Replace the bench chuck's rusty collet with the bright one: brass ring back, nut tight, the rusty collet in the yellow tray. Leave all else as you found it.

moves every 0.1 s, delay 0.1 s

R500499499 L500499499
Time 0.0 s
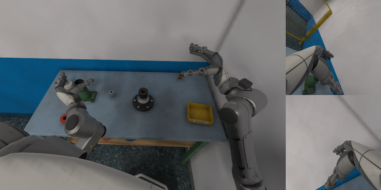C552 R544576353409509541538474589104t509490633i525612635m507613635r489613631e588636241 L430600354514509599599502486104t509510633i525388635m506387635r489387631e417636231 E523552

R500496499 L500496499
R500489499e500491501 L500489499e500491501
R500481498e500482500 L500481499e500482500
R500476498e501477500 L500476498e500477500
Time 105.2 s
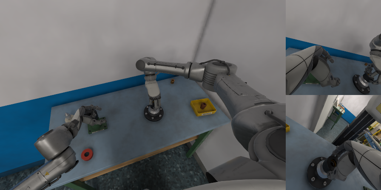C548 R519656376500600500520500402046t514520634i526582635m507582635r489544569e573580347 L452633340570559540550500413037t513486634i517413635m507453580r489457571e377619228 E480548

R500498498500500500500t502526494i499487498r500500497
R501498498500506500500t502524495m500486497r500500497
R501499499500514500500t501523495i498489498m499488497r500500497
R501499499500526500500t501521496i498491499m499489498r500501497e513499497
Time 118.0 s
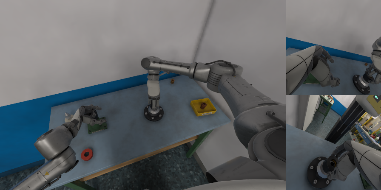C548 R520656376499600500509500400050t513517634i526583636m507583636r489544571e575580346 L452632340570559540550500413037t513486634i517413635m507453580r489457571e377619228 E480548

R500499499500493499500t501516498i499492499m500493498r500500498
R501499499500508499500t502527494i498487497m500487496r500500497
R501499499500519499500t502529493i498485497m499486496r500500497
R501499499500527500500t503531492i498484496m499484495r500500497
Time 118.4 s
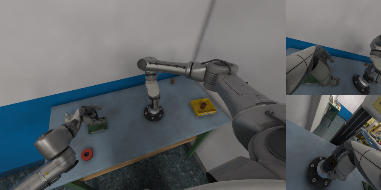C548 R519656376500600500509500400046t513519634i526582635m507582635r489544569e574580346 L452632340570559540550500413037t513486634i517413635m507453580r489457571e377619228 E480548

R501499498500534500500t502530493i498484497r500500497
R501499498500539501500t502530492r500500497
R500499499500545501500t502531492m500485496r500501497e535500487
R500499499500550501500t502531492r500501497
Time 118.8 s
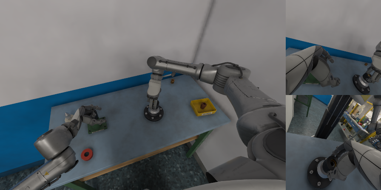C548 R519656376501600500460500409046t513519634i526581635m506581635r489544565e583582343 L452632340570559540550500413037t513486634i517413635m507453580r489457571e376619228 E480548

R501499499500553501500t502531492r500501497
R501499499500553501500t502531492
R501500499501552501500t502531492r500501498
R501500499501552501500t502530492
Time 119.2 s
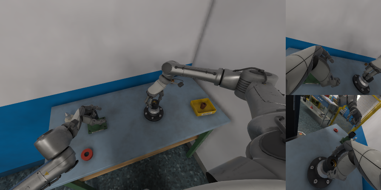C548 R519656376501600500408501460046t514520634i526582635m506581635r489545561e601581335 L452632340570559540550500413037t513486634i517413635m507453580r489457571e376619228 E480548

R500500499501551501500t502530492r500501499e530509473
R500500498501550501500t502530492e522528468
R500499498501547501500t502530492
R500499499501544501500t502530492
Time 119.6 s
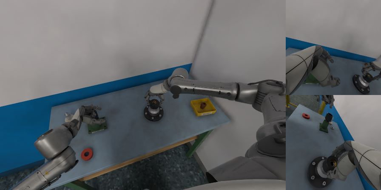C548 R519656376501600499405501531046t514520634i526582636m506582635r489546560e613585324 L451632341570559540550500413037t513486634i517413635m507453580r489457571e376619229 E480548

R500499499501538501500t501530492
R500499499502533501500t502530492
R499499499502526500500t501530492
R500499499501520499500t502531492
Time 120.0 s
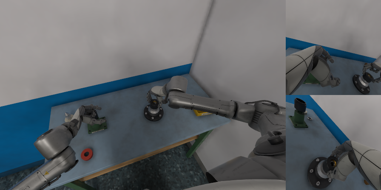C548 R519656376500600500432500573046t513519634i527581636m507581635r489546560e613601313 L451632341570559540550500413037t513486634i517413635m507453580r489457571e376619229 E480548

R499499498500512500500t502531492
R498499497500506500500t502531492m500487496
R498499497t502531492
Rt502531492
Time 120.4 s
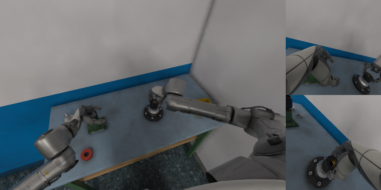C548 R520656376500600500442500581045t513519634i527581636m507580635r489546560e611606310 L451632341570559540550500413037t513486634i517413635m507453580r489457571e376619228 E480548

Rt501525494i497487497m500490497
R498499497500501500500t500510498i499495499m500496499
R498499497500500500500t500499500i500501500m499500500
Rm500501500
R498498497i500501500
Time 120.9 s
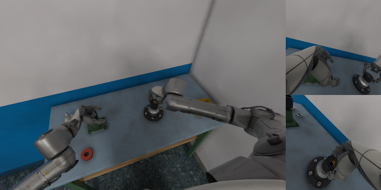C548 R520656376500600500441500581048t513517634i528583636m506581635r489546560e611606310 L451632341570559540550500413037t513486634i517413635m507453580r489457571e376619228 E480548

R499490498t500501500i500501500m501501500
R499479498t500499500i500502500m500502500
R502468498503500502500t499495500i499505500m500505500r500499503
R505463498505500504500t499492500i499508500m500509500r500499506
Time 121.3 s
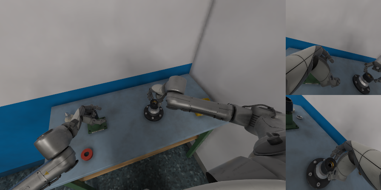C548 R519650376500600500442499581052t513516634i527584636m507584635r489546560e611604311 L452632341570559540550500413037t513486634i517413635m507453580r489457571e376619229 E480548

R509464497509500508500t499491500i499509500m500510500r500499506
R512467497513500511500r500499506
R515470496515499512500t500498500i499503500r500499505
R515471497515499512500r500499504
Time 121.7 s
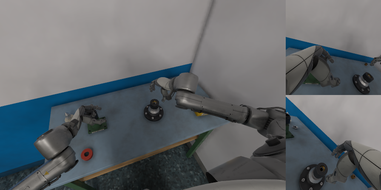C548 R524634376485597518443477579071t511507634i526594636m507594635r489544569e621601302 L451632341570559540550500413037t513486634i517413635m507453580r489457571e376619229 E480548

R513475497513500511500
R510480498510500509500
R505489498506500506500
R502496499
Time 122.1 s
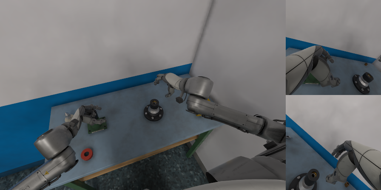C548 R527626376474591531447459574071t511507634i526595636m507595635r489544571e626603293 L451632341570559540550500413037t513486634i517413635m507453580r489457571e376619229 E480548

hold
hold
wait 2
R499499498
hold
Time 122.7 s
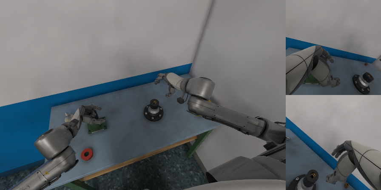C548 R527626376473591532447458574071t511507634i526595636m507595635r489544571e626604291 L451632341570559540550500413037t513486634i517413635m507453580r489457571e376619229 E480548

R499499499
hold
hold
hold
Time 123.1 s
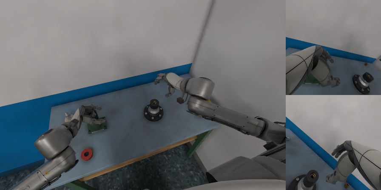C548 R527626376473591532447458574071t511507634i526595636m507595635r489544571e626604291 L451632341570559540550500413037t513486634i517413635m507453580r489457571e376619229 E480548

hold
hold
hold
hold
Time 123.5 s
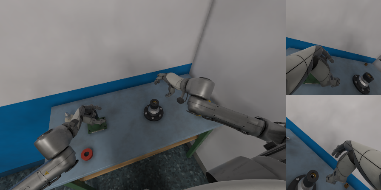C548 R527626376473591532447458574071t511507634i526595636m507595635r489544571e626604292 L451632341570559540550500413037t513486634i517413635m507453580r489457571e376619229 E480548

done
